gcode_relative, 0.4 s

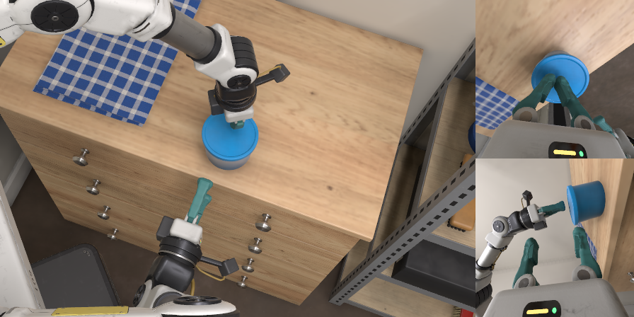R 436 -42 117, 71 71 0, 0 0 -100, 55. L 553 71 98, 8 -2 -100, -23 -97 0, 0. Camera 275 -356 1078, 23 33 -91, 90 -43 7

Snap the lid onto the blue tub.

T2 G91 G1 X0.0 Y-0.6 Z-23.7 A-0.5 B0.0 C-0.5 S0.5
